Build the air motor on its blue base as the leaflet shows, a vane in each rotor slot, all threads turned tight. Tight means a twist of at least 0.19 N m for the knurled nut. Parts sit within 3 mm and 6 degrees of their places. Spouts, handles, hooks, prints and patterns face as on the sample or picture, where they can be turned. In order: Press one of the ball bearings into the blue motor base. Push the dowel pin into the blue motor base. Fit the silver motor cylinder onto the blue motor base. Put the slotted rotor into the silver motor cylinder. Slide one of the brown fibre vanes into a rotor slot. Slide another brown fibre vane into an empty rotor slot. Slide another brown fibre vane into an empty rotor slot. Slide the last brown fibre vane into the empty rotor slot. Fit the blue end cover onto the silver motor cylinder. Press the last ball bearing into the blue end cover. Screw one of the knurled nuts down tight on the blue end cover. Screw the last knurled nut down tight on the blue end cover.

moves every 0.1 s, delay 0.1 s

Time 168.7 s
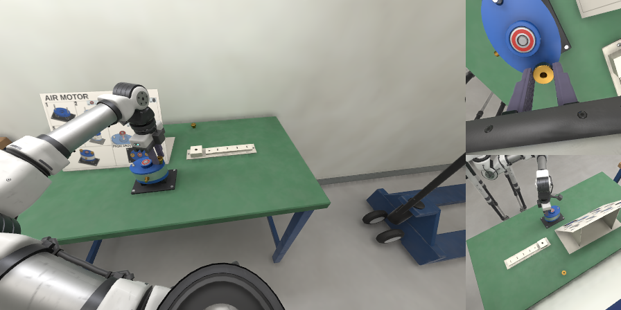C544 R436608354500600500538500593026e413557267

R500500499500556500500
R500500499500556500500
R500501499500557500500
R500501499500557500500
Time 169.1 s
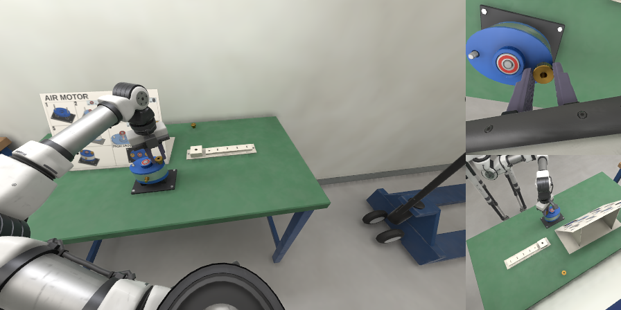C544 R436608354500600500594500535026e412561267

R500501499499556500500
R500501498499556500500
R500501498499556500500e500499500
R500501498499556500500
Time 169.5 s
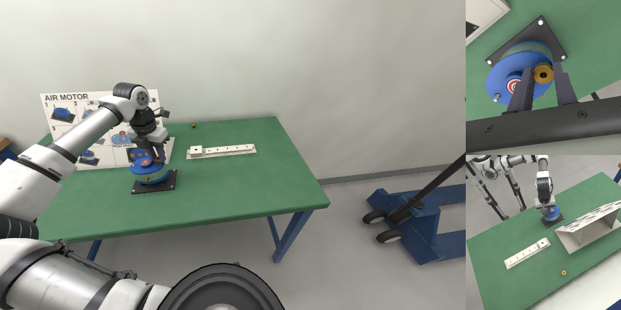C544 R436608354500600499590499456026e412564268

R499501498499557500500
R499501499499557500500
R499501499499556500500e500501500
R499501499500556500500e501491497
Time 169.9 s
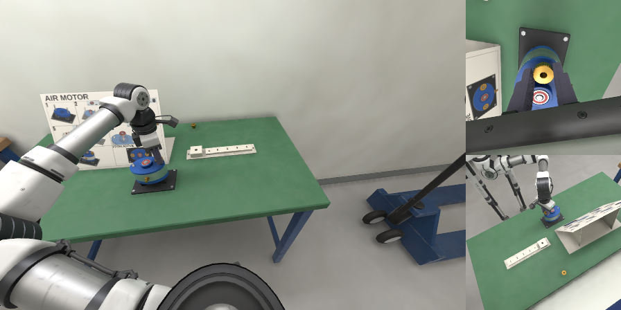C544 R436609354500600499528499404026e412565269

R499501499500556500500
R499501499499556500500
R499501499499556500500
R499501499500557500500e500497498
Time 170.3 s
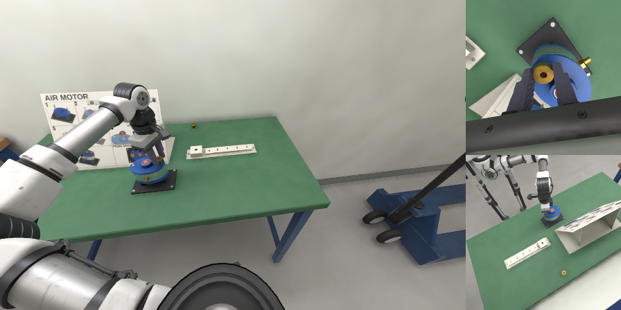C544 R436608354500600499458499409026e412565268

R499501500500557500500e501490497
R499501500500556501500
R499501500500556500500
R499501500500553500500
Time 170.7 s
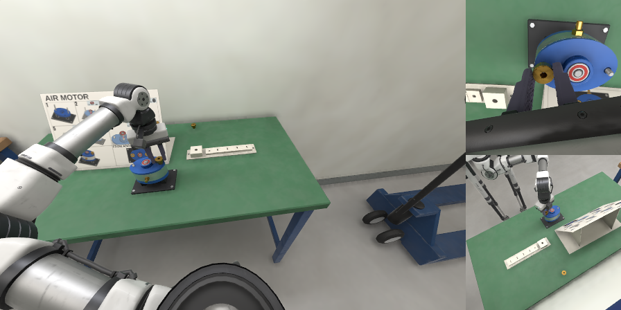C544 R436609354500600499402500479026e412564268

R499501500500534500500
R500500500500496500500
hold
hold
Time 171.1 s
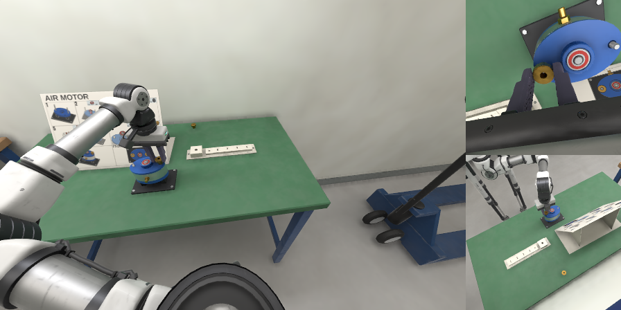C544 R436609354500600499400500494026e412565268

hold
hold
R500500500500506500500
R500500500500512500500
R500500500500510500500
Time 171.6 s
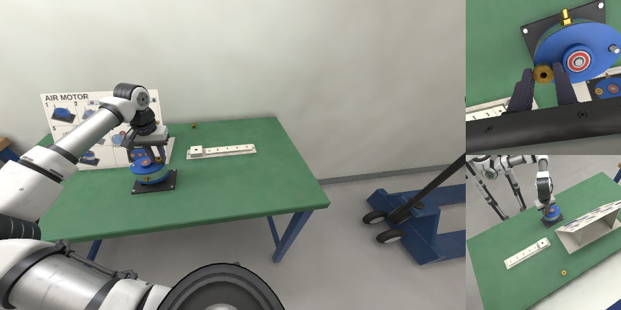C544 R436609354500600499400500499026e412565269

hold
hold
R500500500500507500500
R500500500500513500500
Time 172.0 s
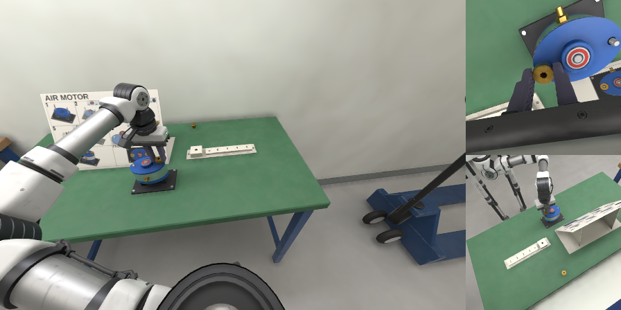C544 R436609354500600499400500506026e412566269

R500500500500510500500
R500500500500504500500
hold
hold
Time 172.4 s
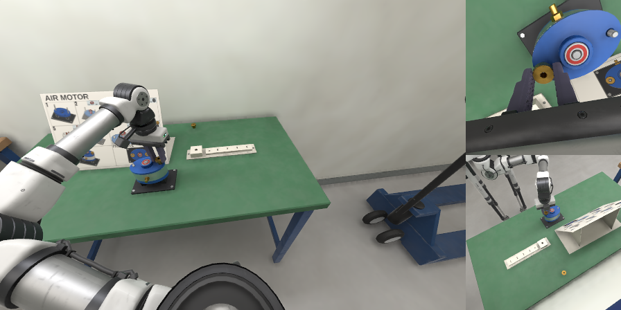C544 R436609354500600499401500517026e412566269

R500500500500505500500
R501500501500509500500e499527508
R501500500500508500500e500555516
R500501499e501543513
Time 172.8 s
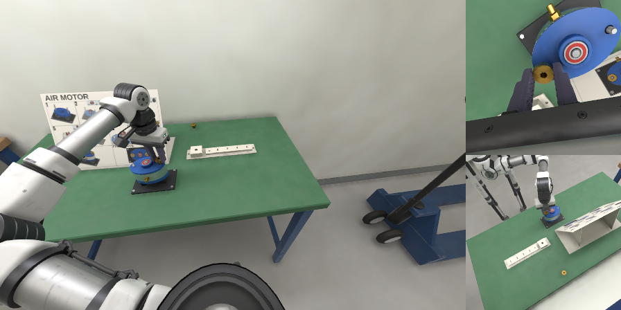C544 R436608354500600499403500524026e412577272

Re502518505
hold
hold
hold
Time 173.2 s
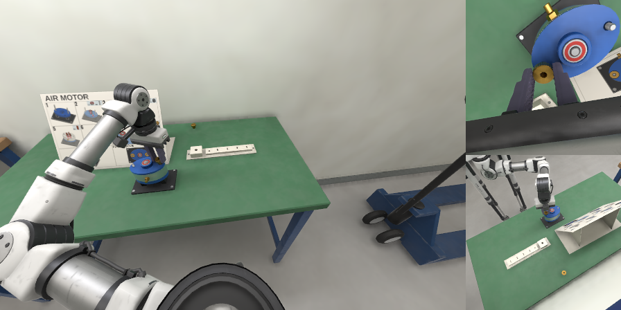C544 R436609354500600500403500526026e412582273

hold
hold
hold
hold
hold
R500500500500500500500
hold
hold
hold
R500500500500500500510
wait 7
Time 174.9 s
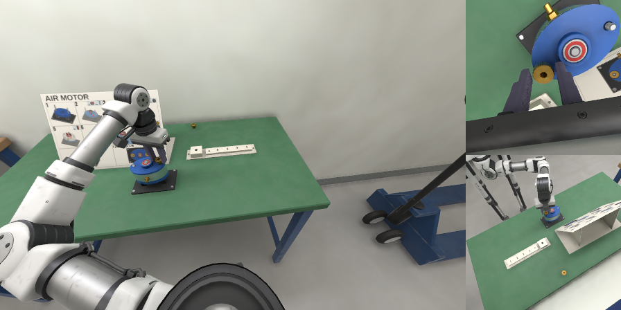C544 R436609354500600500403500526036e412582273

R500500500500492500500
R500500500500472500500
R501500500500454500500
R500500500500446500500
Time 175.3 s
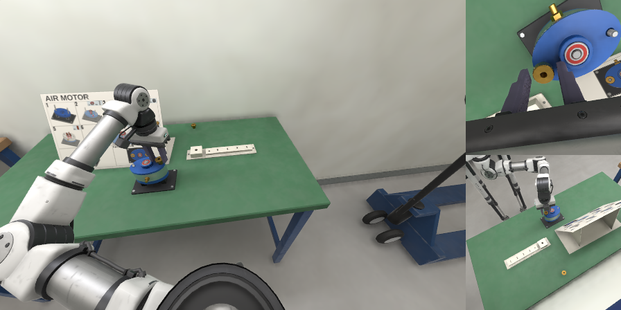C544 R436609354500600500400500499036e412581273

R500500500500447499500
R500500500500452499500
R500500500500463500500
R500500500500481500500e500441483
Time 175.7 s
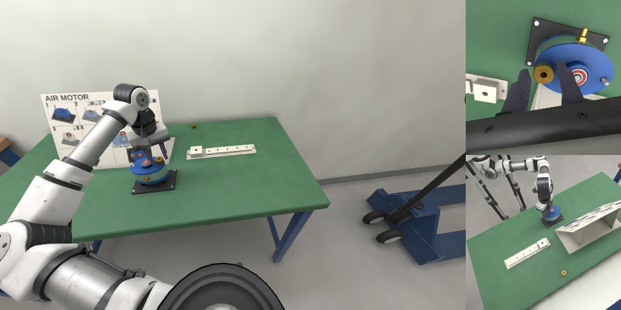C544 R436609354500600500426500433036e412580273

R500500500500494500500e503420479
hold
hold
hold
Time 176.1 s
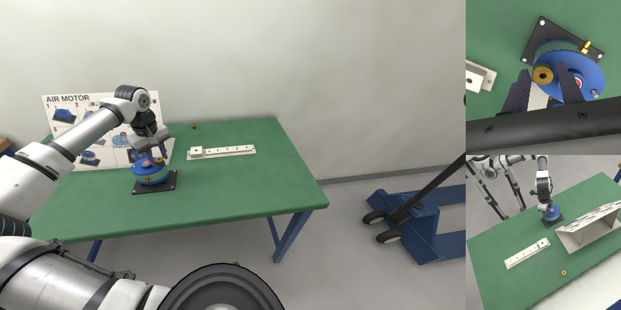C544 R436609354500600499433500425036e412560268

hold
hold
R500500500
hold
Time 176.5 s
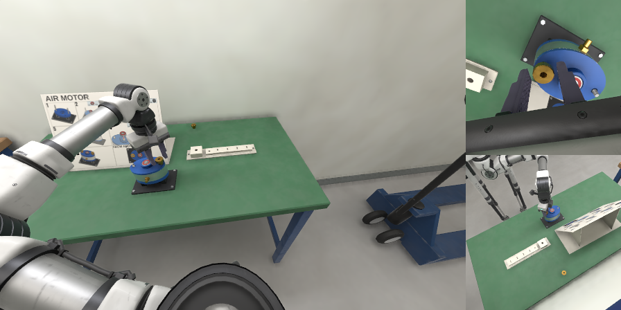C544 R436609354500600499433500426036e412560267

R500499499
hold
hold
R500500500500500500464
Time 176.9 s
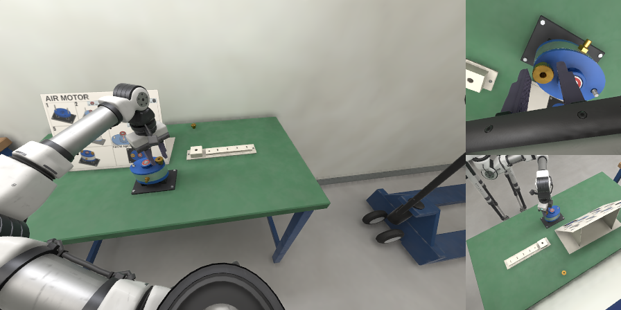C544 R436609354500600499433500426036e412560267

hold
hold
hold
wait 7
R500500500500502500500
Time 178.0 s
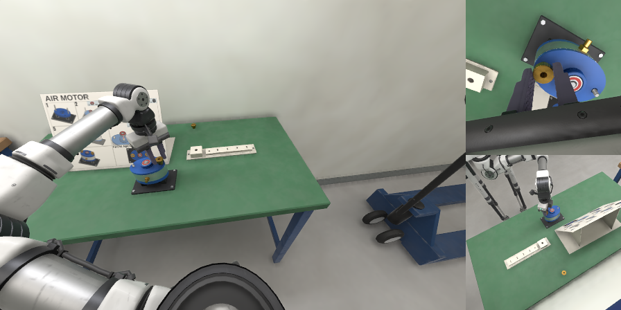C544 R436609354500600500433500426026e412560267

R500500500500508500500
R500500500500514500500
R500500500500515500500
R500500500500511500500
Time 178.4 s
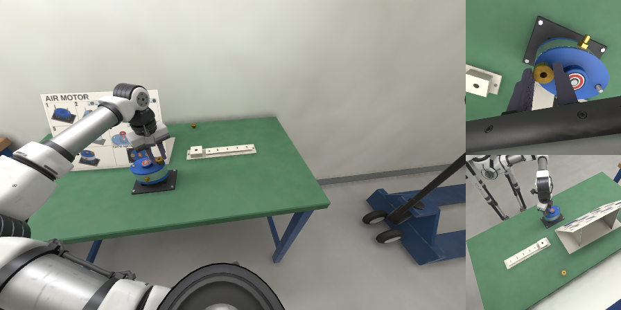C544 R436609354501600499423500437026e412561267

R500500500500508500500
R500500500500506500500
R500500500500506500500
R500500500500509500500
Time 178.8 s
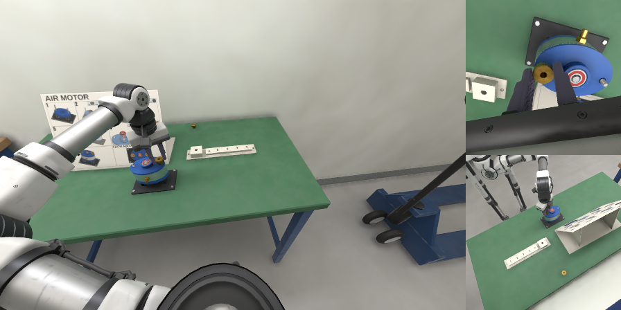C544 R436609354501600499417500444026e412562267

R500500500500512500500
R500500500500510500500
R500500500500499500500
hold
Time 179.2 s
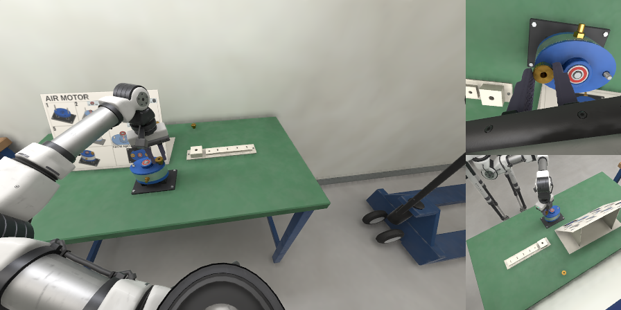C544 R436609354500600499412500452026e412562268

hold
hold
hold
R500500500500500500515
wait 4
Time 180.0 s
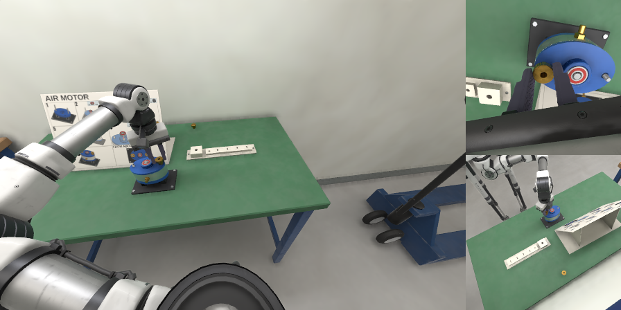C544 R436609354500600499413500451029e412562268

hold
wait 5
R500501501
hold
hold
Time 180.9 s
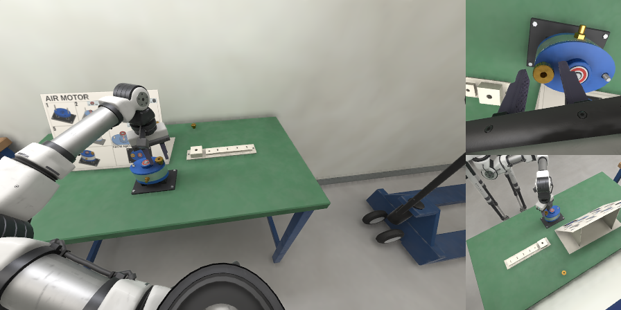C544 R436609354500600499413500451041e412562268

hold
R500500500500499500500
R500500499500498500500
hold
hold
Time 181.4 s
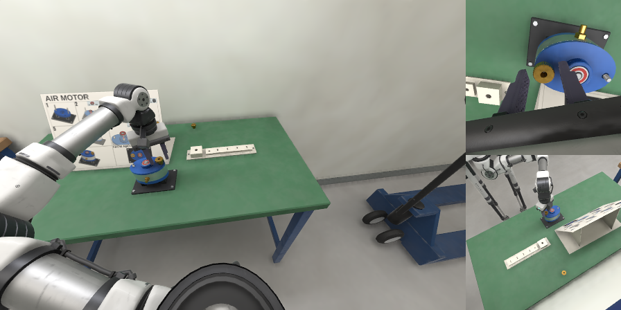C544 R436609354500600499414500449041e412562268

hold
hold
hold
R500500500500500500460
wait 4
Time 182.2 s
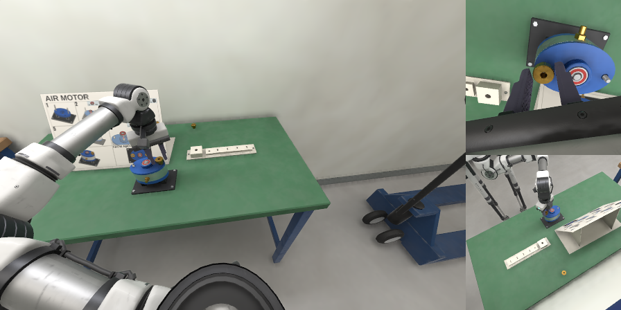C544 R436609354500600499414500449026e412562268

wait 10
R500500500500500500515
hold
hold
hold
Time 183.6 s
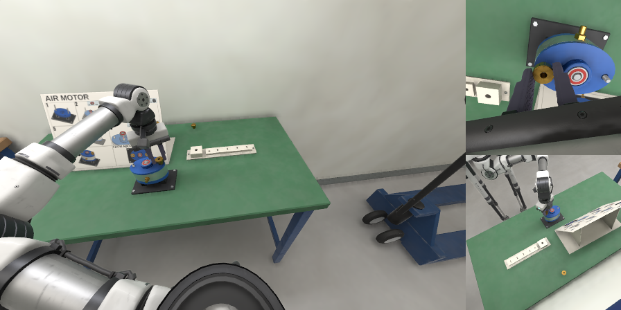C544 R436609354500600499414500449040e412562268

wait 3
R500500500500499500500
R500500500500498500500
hold
hold
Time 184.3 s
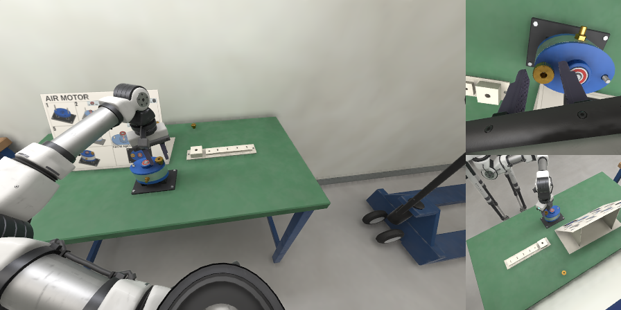C544 R436609354500600499415500448041e412562268

hold
hold
hold
R500500500500500500460
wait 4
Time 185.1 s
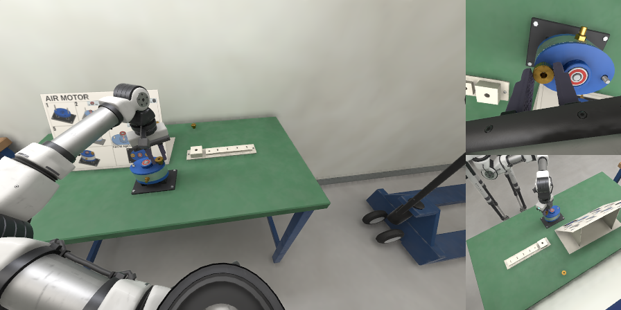C544 R436609354500600499415500448026e412562268

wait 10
R500500500500501500500
R500500500500505500500
R500500500500509500500
R500500500500510500500
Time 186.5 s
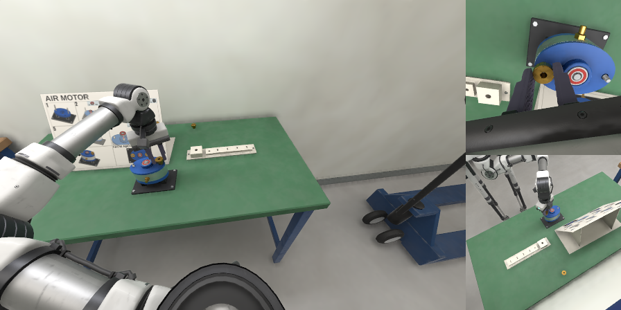C544 R436609354500600499412500453026e412562268

R500500500500497500500
hold
hold
hold
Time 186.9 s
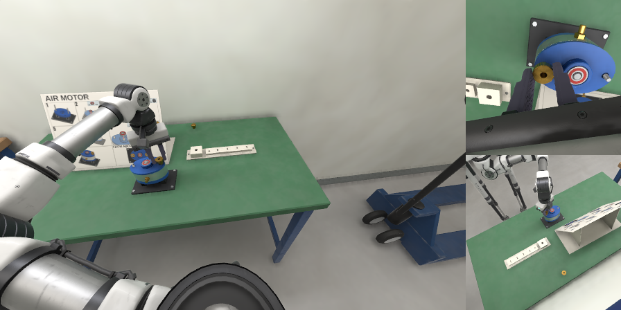C544 R436609354500600499413500451026e412562268

hold
R500500500500500500515
hold
hold
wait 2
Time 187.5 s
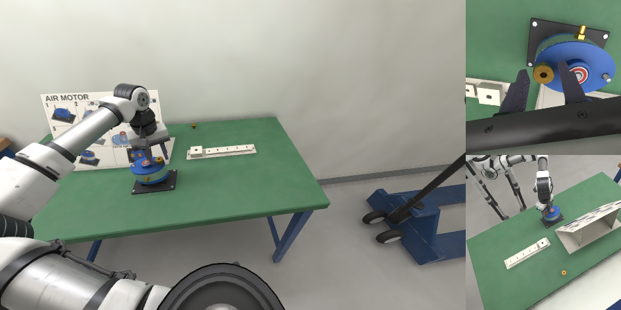C544 R436609354500600499413500451041e412562268

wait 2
R501494500500498500503
R502488501499496499500
R505487503498490499500
R509490505497485498500
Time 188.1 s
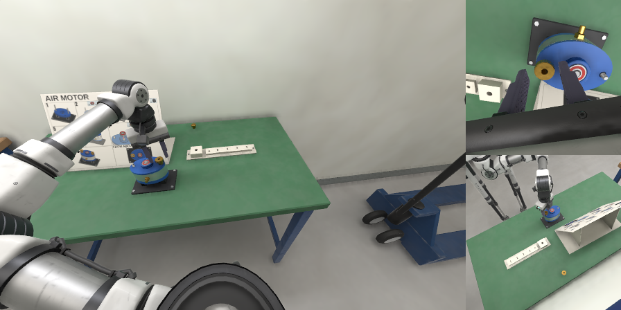C544 R437605354501600498417500444044e413560269

R511493508497482497500
R512494511497481497500
R512495514497481497500
R512497517497482497500
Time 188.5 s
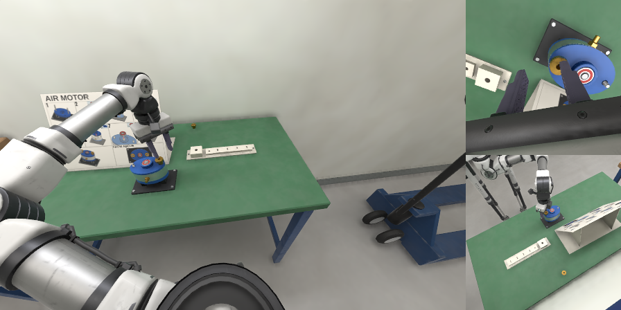C544 R442603359506600494435500424044e416558275

R510500519498482496500
R509502521498482496500
R507504522498481496500
R507505523498481496500
